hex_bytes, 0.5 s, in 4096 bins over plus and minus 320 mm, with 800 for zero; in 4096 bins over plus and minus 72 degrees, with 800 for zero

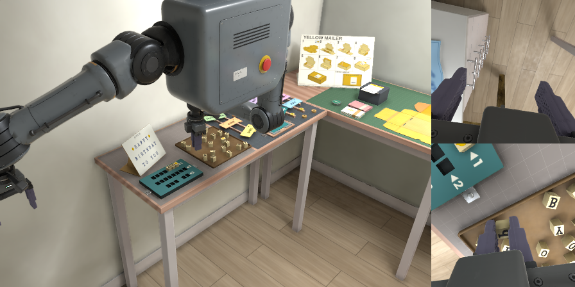R -80 906 1440, 0 100 0, -43 0 90, 18. L -586 792 895, 0 100 0, 71 0 71, 94. Base. Camera 977, 0 53 85, 100 0 0

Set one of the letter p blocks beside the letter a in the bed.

B4C71180C7FE7FB654FFB800800800800800800000800800800
